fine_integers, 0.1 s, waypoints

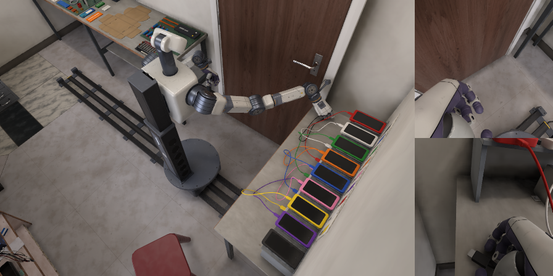R 670 -626 781, 42 -17 -89, -37 -93 0, 15, tips 17 26 106, 17 68 108, 6 44 74, -10 40 66, -21 39 59. L 365 63 783, -51 -44 -74, -86 21 46, 14, tips 17 -26 106, 17 -67 108, 7 -43 74, -10 -40 66, -21 -39 60. Base. Camera -444 -924 2104, 31 45 -84, 72 -69 -10
67009,-62570,78092,29208,-5574,6972,1532,1702,2559,10646,1729,6807,10809,610,4375,7424,-966,4023,6585,-2148,3865,5917,36511,6318,78253,16234,-17763,-230,1409,1710,-2620,10623,1717,-6734,10784,655,-4323,7443,-968,-3987,6588,-2135,-3885,5973,0,0,0

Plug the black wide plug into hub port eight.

67015,-62569,77394,29208,-5564,6945,1515,1703,2541,10646,1729,6811,10803,606,4377,7435,-972,3969,6516,-2139,3876,5894,36495,6298,78216,16288,-17756,-264,1535,1704,-2493,10749,1706,-6721,10785,655,-4327,7456,-974,-3987,6594,-2080,-3882,5905,4,10,5
